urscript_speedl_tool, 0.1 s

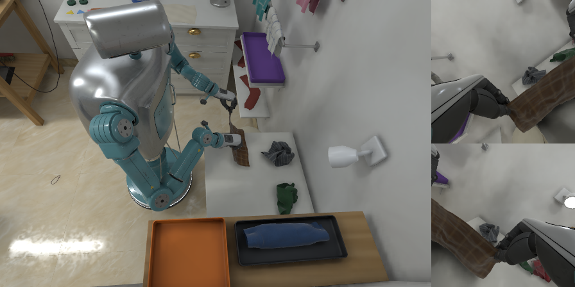R 159 897 521, 28 95 16, 95 -30 5, 0, tips 15 38 125, 21 48 125, 5 46 125. L 145 897 736, 30 95 -12, -95 29 -6, 0, tips 13 -42 125, 23 -48 125, 5 -50 125. Base. Camera 1079, 7 86 51, 100 -8 0

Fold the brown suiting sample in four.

speedl(in_tool([-0.007, -0.084, 0.008, -0.04, -0.01, -0.09]), a=5) # right
rq_move(255) # right
set_thumb([0.000, 0.000, 0.000]) # right
set_index([0.000, 0.000, 0.000]) # right
set_middle([0.000, 0.000, 0.000]) # right
speedl(in_tool([0.000, 0.086, 0.020, 0.00, 0.00, 0.00]), a=5) # left
rq_move(255) # left
set_thumb([0.000, 0.000, 0.000]) # left
set_index([0.000, 0.000, 0.000]) # left
set_middle([0.000, 0.000, 0.000]) # left
set_base([0.000, 0.000, 0.00])
